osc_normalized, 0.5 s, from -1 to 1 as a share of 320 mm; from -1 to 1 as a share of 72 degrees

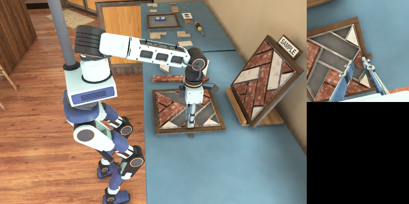R 339 -408 905, -1 0 -100, -28 -96 0, 31. Base. Camera -28 -1061 1609, 24 74 -63, 94 -33 -3

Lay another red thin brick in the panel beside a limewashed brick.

[0.000, 0.000, -0.001, -0.001, -0.001, 0.007, 0.33, 0.000, 0.000, 0.000]
